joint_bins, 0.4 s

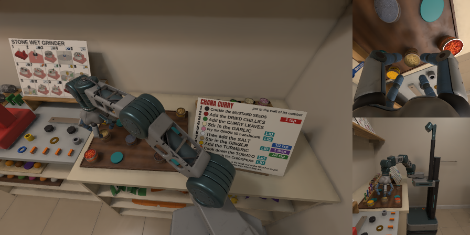R joints -31 -32 51 51 4 70 -48, 463 574 963, 9 12 -99, -30 95 9, 68, tips 0 -44 158, 43 0 157, 0 43 157, -43 0 157. Torso joints 595. Base. Head 5 48. Camera 19 171 1566, 67 6 -74, 9 -100 0

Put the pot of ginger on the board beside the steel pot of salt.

128 128 130 128 128 126 128 109 128 128 128 128 128 128 128 128 128 128 128 128 128 128 128 128 128 128
